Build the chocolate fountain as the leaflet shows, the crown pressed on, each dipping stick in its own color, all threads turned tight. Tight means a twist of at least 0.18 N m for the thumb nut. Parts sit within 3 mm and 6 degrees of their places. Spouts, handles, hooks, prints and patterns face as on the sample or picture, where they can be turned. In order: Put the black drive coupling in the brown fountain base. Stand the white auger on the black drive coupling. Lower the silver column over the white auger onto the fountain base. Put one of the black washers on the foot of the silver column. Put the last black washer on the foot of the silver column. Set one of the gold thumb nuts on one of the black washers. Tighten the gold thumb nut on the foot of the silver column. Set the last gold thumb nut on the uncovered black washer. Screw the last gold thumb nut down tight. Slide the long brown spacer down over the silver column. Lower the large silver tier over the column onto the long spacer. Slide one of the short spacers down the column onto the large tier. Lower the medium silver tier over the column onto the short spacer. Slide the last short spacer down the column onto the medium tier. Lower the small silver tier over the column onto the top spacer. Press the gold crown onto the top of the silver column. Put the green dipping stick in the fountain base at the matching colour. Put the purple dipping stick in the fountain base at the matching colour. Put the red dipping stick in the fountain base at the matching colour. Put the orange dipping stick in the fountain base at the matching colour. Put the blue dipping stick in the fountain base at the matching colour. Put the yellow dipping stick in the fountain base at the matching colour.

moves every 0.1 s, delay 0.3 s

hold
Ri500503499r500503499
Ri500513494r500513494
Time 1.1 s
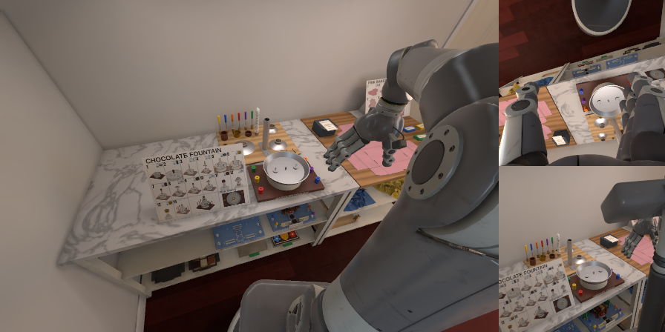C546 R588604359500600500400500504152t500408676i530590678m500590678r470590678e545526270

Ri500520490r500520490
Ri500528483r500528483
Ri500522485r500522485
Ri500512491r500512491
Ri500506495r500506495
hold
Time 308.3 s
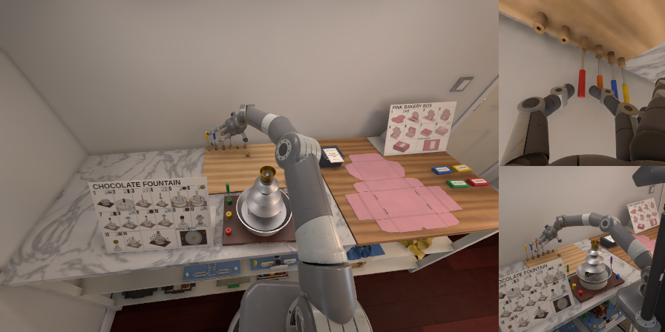C546 R471660478461573556417500444026t500474676i530625657m500523678r470622659e533588349

Rt500504500m500495500
Rt500504500m500495500
Rt500504501m500494500
Rt500501500m500497499
Rt500503498i500496503m500493496r500496503
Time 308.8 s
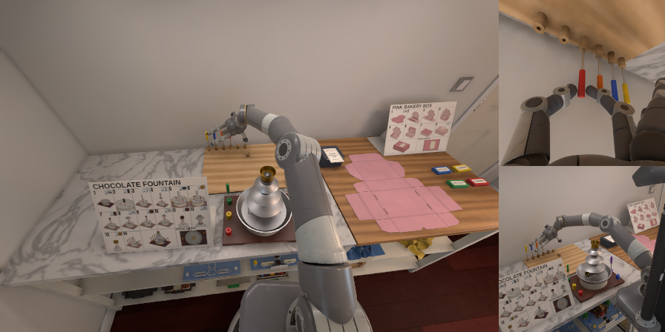C546 R471659478461573556417500444013t500480676i530625657m500516678r470624657e533588349

Rt500506496i500493506m500489494r500493506
Rt500507497i500493506m500489495r500492506
R500497500i500492506m500489496r500492506
R500493500t500507498i500492506r500492506
R500487500i500492506r500492505
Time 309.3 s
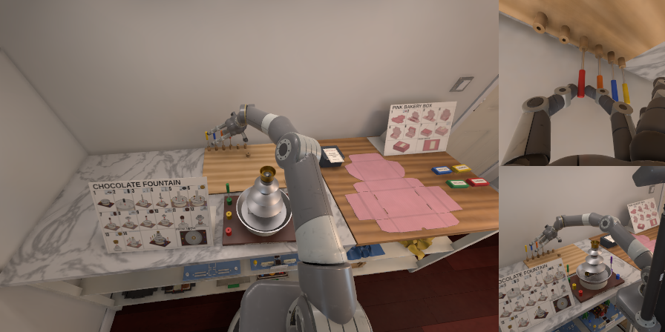C546 R471660478461573556417500444009t500481675i530621660m500514678r470621660e533588349

R500481499i500492505r500492505
R501474496i500492505r500492505
R501469491500501500500i500492505r500492505
R501466479i500492505r500492504
R501465466499502500500i500493504r500492504
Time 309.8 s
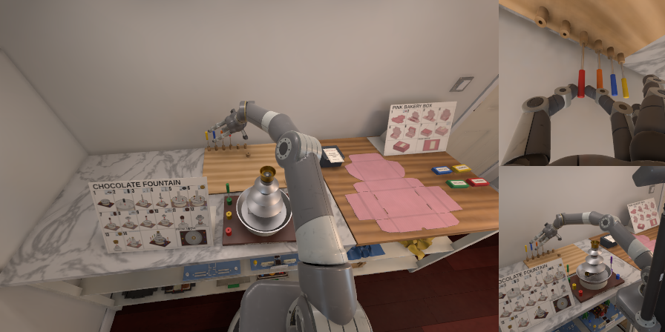C546 R471654478461573556417500444009t500482675i530610669m500514678r470609668e533586348

R502465457499504499500i500496502r500493504
R502468453499505499500
R501472450498506499500
R502474449498507499500i500499500
R502476447498508499500
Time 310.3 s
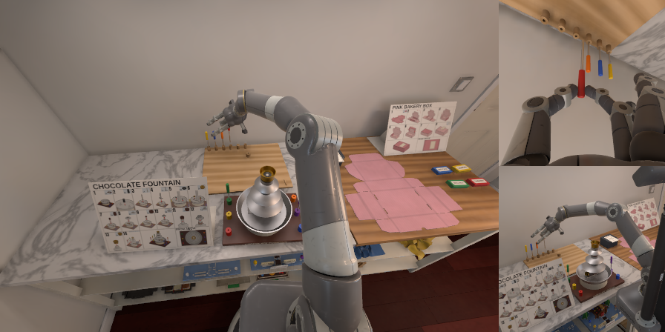C546 R472636464464573558415500447009t500482675i530599675m500514678r470597675e536563335

R502479446498509499500i500498501
R501482445498509499500i500497501
R501483445498510499500
R502485444499511499500
R502487443499511499500
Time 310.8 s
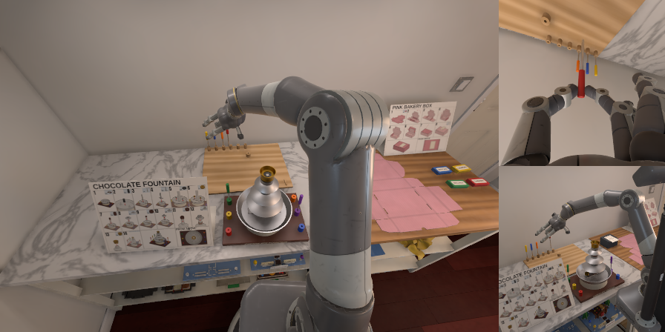C546 R473622435473574561409500460009t500482675i530597675m500514678r470595677e533539308

R501490443499511499500
R502492443500511499500
R502495443500510499500
R501497443500510499500
R501499443500510499500
